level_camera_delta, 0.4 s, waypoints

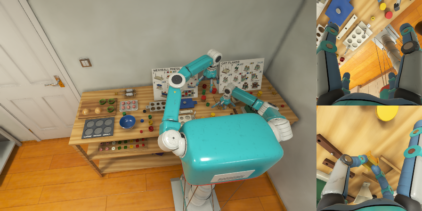R 506 1123 923, 1 100 0, 0 0 100, 13, tips 0 -12 122, 90 0 114, 0 15 122, -96 0 109. L 306 793 865, 0 100 0, 99 0 12, 126, tips 0 73 123, 73 0 123, 0 -73 123, -73 0 123. Base. Camera 1211, -3 76 65, 100 4 0

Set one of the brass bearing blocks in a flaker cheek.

R577451470501561500487t500504498i500500500m500494498r501500500 L500500500 B500500501
